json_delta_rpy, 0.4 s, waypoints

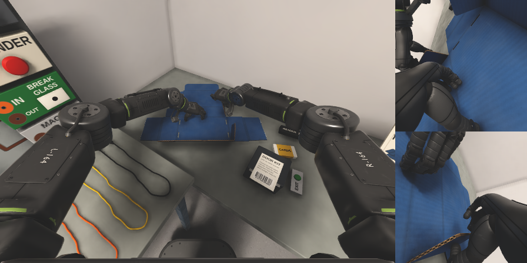R 734 -114 46, 45 -13 -89, 59 78 19, 29, tips 11 10 91, 13 68 92, 5 37 63, -8 34 55, -18 33 50. L 650 15 14, 25 3 -97, -19 98 -2, 67, tips 10 1 104, 15 -79 104, 3 -78 105, -10 -79 102, -24 -80 90. Base. Head 0 50. Camera 124 -1 544, 65 0 -76, 0 -100 0

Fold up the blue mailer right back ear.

{"right": {"position": {"x": -3.0, "y": 38.2, "z": -40.5}, "rotation": {"roll": 0.3, "pitch": 0.0, "yaw": -5.7}, "grip": 0.34, "thumb": {"thumb_x": 2.5, "thumb_y": 1.3, "thumb_z": -0.9}, "index": {"index_x": 0.0, "index_y": 0.1, "index_z": 0.0}, "middle": {"middle_x": 0.0, "middle_y": 0.0, "middle_z": 0.2}, "little": {"little_x": 0.3, "little_y": 0.0, "little_z": 0.1}}, "left": {"position": {"x": 0.9, "y": 3.4, "z": -18.4}, "rotation": {"roll": 0.5, "pitch": 0.4, "yaw": -0.2}, "grip": 0.80, "thumb": {"thumb_x": 2.9, "thumb_y": -2.6, "thumb_z": 0.5}, "index": {"index_x": 2.0, "index_y": 1.5, "index_z": 0.4}, "middle": {"middle_x": 0.0, "middle_y": -0.2, "middle_z": 0.0}, "ring": {"ring_x": 0.0, "ring_y": -0.2, "ring_z": 0.0}, "little": {"little_x": 0.1, "little_y": 0.0, "little_z": 0.1}}, "base": {"forward": 0.0, "left": 0.2, "turn_left": 0.0}}
